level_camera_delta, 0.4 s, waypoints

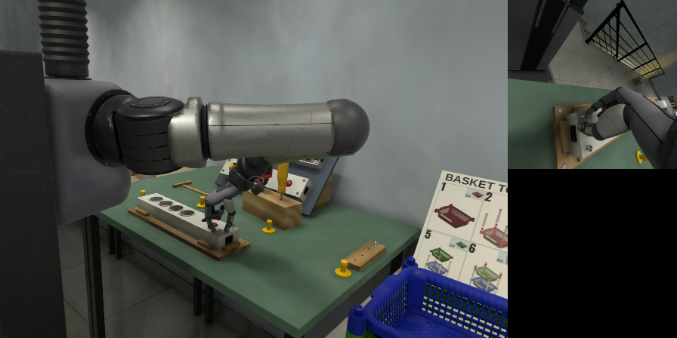R -62 368 820, 7 100 2, -100 7 3, 9, tips 13 24 105, 13 55 106, 5 37 62, -9 34 55. Base. Camera 433, 1 26 97, 100 -5 0

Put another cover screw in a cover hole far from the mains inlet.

R552476503500530501503t500499500i500502500m500500500r500500500 B500500500
